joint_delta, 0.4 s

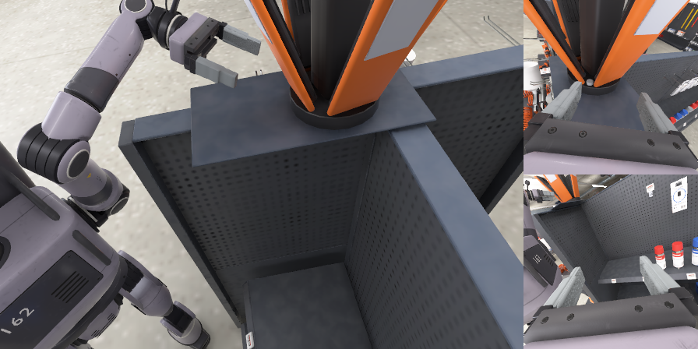R joints -9 44 49 113 -48 87 -36, 326 -362 1154, 41 91 -7, 89 -42 -20, 94. L joints 153 -11 75 90 -85 -90 108, 338 528 1488, 92 23 -32, 24 -97 1, 94. Torso joints 410. Camera 715 141 1826, -44 45 -78, 80 59 -11

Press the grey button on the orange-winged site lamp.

R500501500500500500501500 L482505484507527511501500
